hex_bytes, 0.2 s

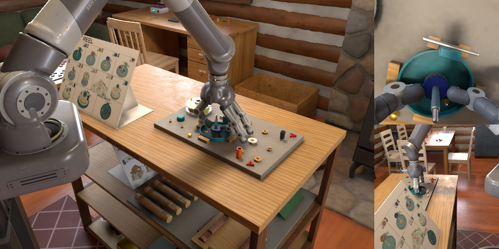R 88 588 952, 0 100 0, 87 0 -49, 30, tips 0 -29 158, 30 111 168, 0 24 160, -30 110 168. Base. Camera 629, -1 51 86, 100 2 0

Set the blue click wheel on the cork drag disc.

800800800800800800D0F8007EB80880080080080082880E800800800800800800
